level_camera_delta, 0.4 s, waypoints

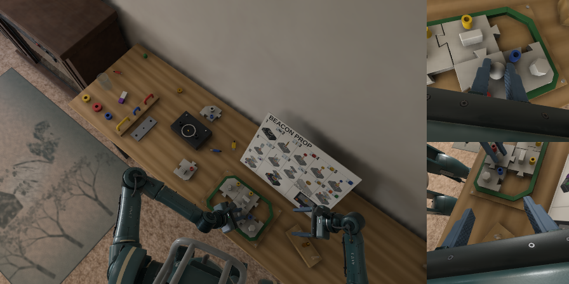R 298 1159 166, -69 71 12, 16 -1 99, 76. L 100 1277 217, 66 70 27, 36 1 -93, 23. Base. Camera 1324, -1 92 39, 100 1 0

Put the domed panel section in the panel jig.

R500499501500501500500 L500508500499500499477 B500500500
